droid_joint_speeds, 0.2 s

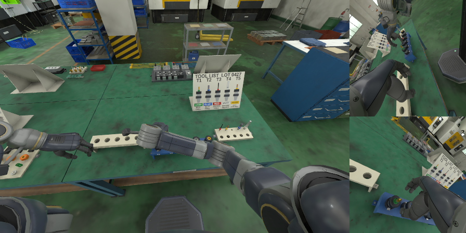R joints -5 43 -64 96 2 -108 77, 430 56 201, 0 0 -100, 98 -20 0, 53, tips 13 13 124, 24 80 125, 6 80 125, -10 41 62, -21 40 56. L joints 94 61 -71 96 99 -101 -73, 341 376 255, 0 0 -100, -25 97 0, 40, tips 15 -19 124, 24 -74 125, 7 -74 125, -10 -40 66, -21 -39 60. Torso joints 736. Base. Camera 110 -3 743, 64 -6 -77, -9 -100 0

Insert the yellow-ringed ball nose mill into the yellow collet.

[1.14, -0.25, -0.32, 0.60, 0.07, 0.33, -0.78, 0.47, 0.004, 0.005, 0.000, 0.000, 0.000, 0.000, 0.000, 0.000, 0.000, 0.000, 0.000, 0.000, -0.001, 0.003, 0.005, 0.00, 0.00, 0.00, 0.01, 0.00, 0.00, 0.01, 0.58, 0.000, 0.000, 0.000, 0.000, 0.000, 0.000, 0.000, 0.000, 0.000, 0.000, 0.000, 0.000, 0.000, 0.000, 0.000, -0.002, 0.000, 0.000, 0.00]
